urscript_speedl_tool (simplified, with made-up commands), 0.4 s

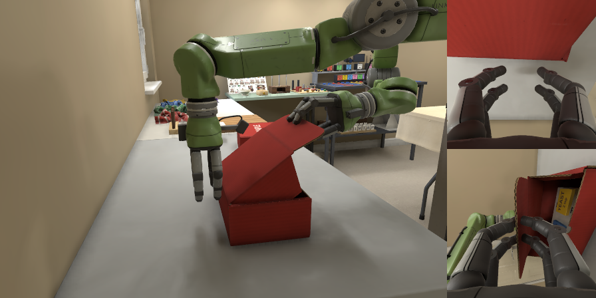R 160 145 691, -97 19 -14, 18 98 3, 0, tips 18 -7 146, 18 5 143, -18 5 145, -18 -8 144. L -46 249 586, 0 100 -1, 14 -1 -99, 51, tips 18 33 146, 18 -33 147, -18 -33 147, -18 33 147. Base. Camera 346, -1 28 96, 100 4 0

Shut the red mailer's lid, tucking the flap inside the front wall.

right: speedl(in_tool([0.002, 0.029, 0.012, 0.22, 0.00, 0.01]), a=5)
right: rq_move(255)
right: set_thumb([0.000, 0.000, 0.000])
right: set_index([0.000, 0.000, 0.000])
right: set_middle([0.000, 0.000, 0.000])
right: set_ring([0.000, 0.000, 0.000])
left: speedl(in_tool([0.046, -0.095, 0.052, 0.00, 0.02, 0.00]), a=5)
left: rq_move(152)
left: set_thumb([0.000, 0.000, 0.000])
left: set_index([0.000, 0.000, 0.000])
left: set_middle([0.000, 0.000, 0.000])
left: set_ring([0.000, 0.000, 0.000])
set_base([0.000, 0.000, 0.000])
